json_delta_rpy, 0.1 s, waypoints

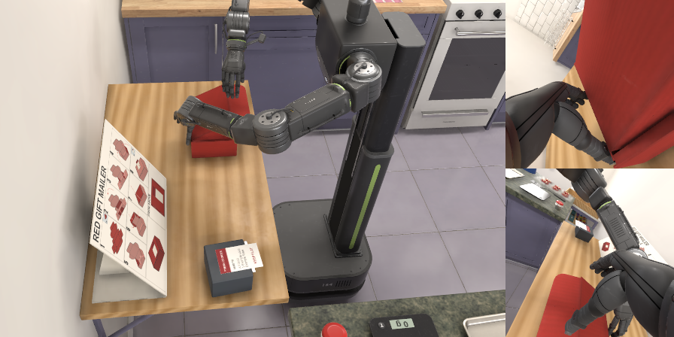R 401 21 219, -9 15 -98, 33 94 11, 81, tips 12 -10 103, 17 88 105, 3 89 105, -10 90 102, -23 87 86. L 576 51 64, 17 -1 -99, -3 100 -2, 81, tips 15 10 103, 19 -90 104, 3 -90 105, -11 -90 102, -24 -88 86. Base. Camera 565 1305 1200, -12 -68 -72, -99 12 5

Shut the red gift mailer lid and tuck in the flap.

{"right": {"position": {"x": -30.6, "y": -18.5, "z": 3.0}, "rotation": {"roll": -1.7, "pitch": 4.4, "yaw": 7.7}, "thumb": {"thumb_x": -0.3, "thumb_y": 0.3, "thumb_z": 0.2}, "index": {"index_x": 0.0, "index_y": 0.7, "index_z": -0.1}, "middle": {"middle_x": 0.0, "middle_y": -0.6, "middle_z": -0.1}, "little": {"little_x": -0.3, "little_y": 0.9, "little_z": -1.0}}, "left": {"position": {"x": -0.2, "y": 0.5, "z": 0.3}, "thumb": {"thumb_x": -1.5, "thumb_y": 0.3, "thumb_z": 0.0}, "index": {"index_x": -0.8, "index_y": 0.4, "index_z": 0.4}, "middle": {"middle_x": 0.0, "middle_y": -0.2, "middle_z": 0.0}, "ring": {"ring_x": 0.1, "ring_y": 0.6, "ring_z": 0.0}, "little": {"little_x": 0.0, "little_y": -0.2, "little_z": 0.2}}, "base": {"forward": -0.1, "left": 0.5, "turn_left": 0.0}}
